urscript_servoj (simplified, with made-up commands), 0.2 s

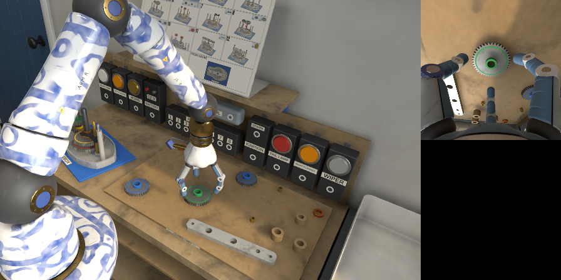R joints -9 37 -24 111 24 37 -14, 486 -79 58, 0 0 -100, 96 -29 0, 89, tips 0 -53 147, 45 26 147, -46 27 146. Torso joints 580. Base. Camera -122 -467 685, 72 43 -55, 54 -84 7
servoj([-0.1559, 0.6463, -0.4233, 1.9427, 0.4260, 0.6384, -0.2441])
rq_move(94)
set_thumb([0.000, -0.053, 0.147])
set_index([0.045, 0.026, 0.147])
set_middle([-0.046, 0.027, 0.146])
set_torso([0.580])
set_base([0.000, 0.000, 0.0000])

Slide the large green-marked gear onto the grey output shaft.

servoj([-0.1535, 0.6517, -0.4197, 1.9428, 0.4288, 0.6322, -0.2461])
rq_move(93)
set_base([0.000, 0.000, -0.0001])
